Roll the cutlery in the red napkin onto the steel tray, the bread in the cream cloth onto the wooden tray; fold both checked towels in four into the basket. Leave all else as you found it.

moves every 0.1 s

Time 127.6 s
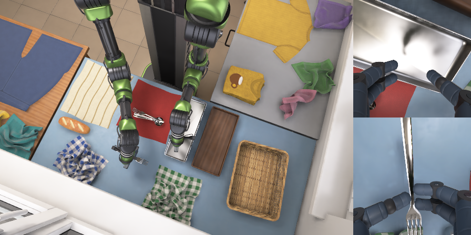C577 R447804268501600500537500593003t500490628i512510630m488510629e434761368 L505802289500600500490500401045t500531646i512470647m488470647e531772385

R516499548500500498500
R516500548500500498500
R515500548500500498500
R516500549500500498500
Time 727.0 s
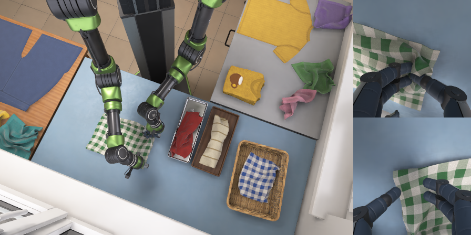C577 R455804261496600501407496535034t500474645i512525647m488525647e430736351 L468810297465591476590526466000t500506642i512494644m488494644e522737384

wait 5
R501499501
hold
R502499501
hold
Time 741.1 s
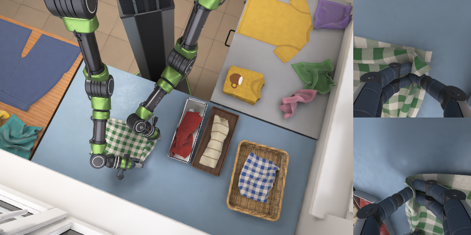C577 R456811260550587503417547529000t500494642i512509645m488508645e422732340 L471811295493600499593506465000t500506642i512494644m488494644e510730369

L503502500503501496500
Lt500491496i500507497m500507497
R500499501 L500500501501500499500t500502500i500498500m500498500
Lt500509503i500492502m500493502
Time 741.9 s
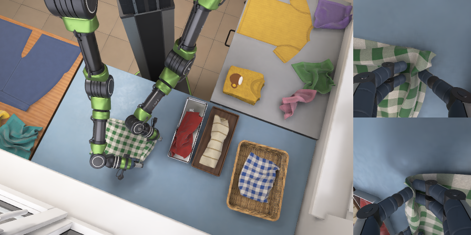C577 R456811260550587503417547529000t500494642i512509645m488508645e422732340 L471812296496600502593504464019t500519645i512483647m488483647e508729366

L499499502t500504500i500496500m500496500
Lt500504500i500495500m500495500
L499499501t500504500i500496500m500495500
L499499501t500504500i500495500m500495500
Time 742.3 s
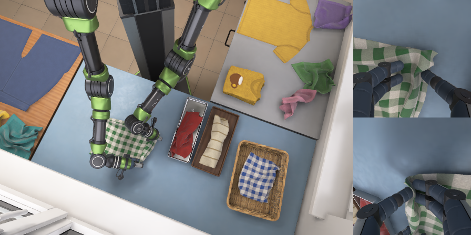C577 R456811260550587503417547529000t500494642i512509645m488508645e422732340 L471812296496600502593504464027t500523645i512479647m488479647e507729366

Lt500504500i500496500m500496500
L499499502t500505500i500495500m500496500
Li500496500m500496500
L499499502t500505500i500495500m500495500
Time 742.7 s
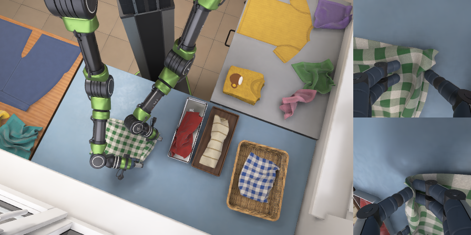C577 R456811260550587503417547529000t500494642i512509645m488508645e422732340 L470811296496600502593504464038t500528645i512473647m488473647e507729366

hold
L499499502t500503500i500496500m500496500
Lt500502500i500498500m500498500
hold
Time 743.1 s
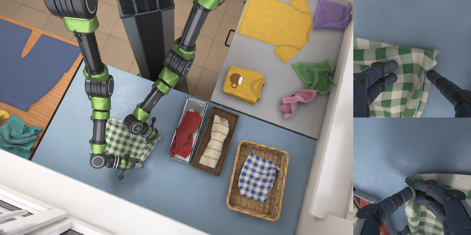C577 R456811260550587503417547529000t500494642i512509645m488508645e422732340 L470811296496600502593504464045t500531645i512470647m488470647e507729366

hold
hold
hold
L501499501
hold
L502499501
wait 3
L502498500
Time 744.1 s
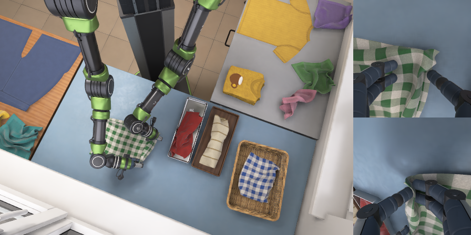C577 R456811260550587503417547529000t500494642i512509645m488508645e422732340 L470811296496600502593504464045t500532645i512469647m488469647e507729366

L504498498
L505499496
L505501496
L503503497
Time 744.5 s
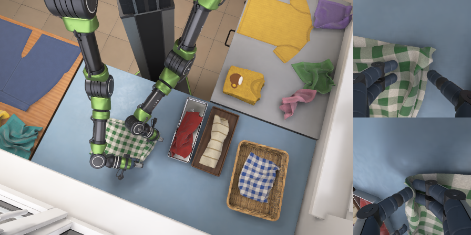C577 R456811260550587503417547529000t500494642i512509645m488508645e422732340 L471811295496600502593504464045t500532645i512469647m488469647e507729366

L502505499
L500505501
L500504501
hold
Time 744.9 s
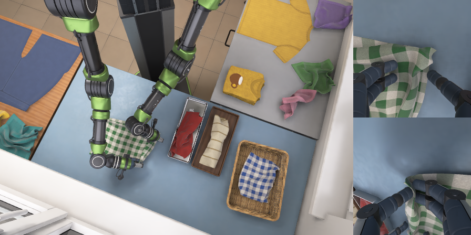C577 R456811260550587503417547529000t500494642i512509645m488508645e422732340 L472813295496600502593504464045t500532645i512469647m488469647e507728365

hold
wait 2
L500500501
L500501501
L500502501
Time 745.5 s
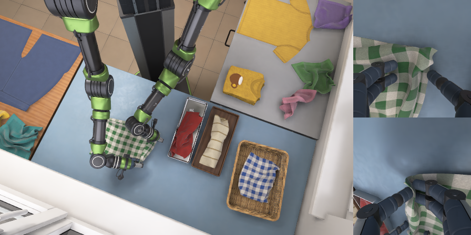C577 R456811260550587503417547529000t500494642i512509645m488508645e422732340 L471814294496600502593504464045t500532645i512469647m488469647e507728365

L500503501
L501503501
hold
hold
hold
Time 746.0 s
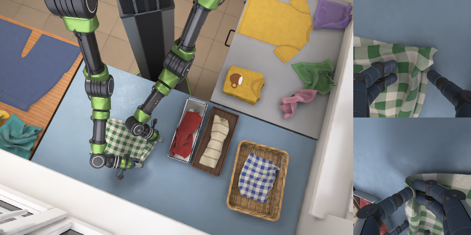C577 R456811260550587503417547529000t500494642i512509645m488508645e422732340 L471814294497600501593504465045t500532645i512469647m488469647e506728364

hold
L500503502500500499500t500501501
L500503502499500497500
L500503502499500497500
L501502502499500498500
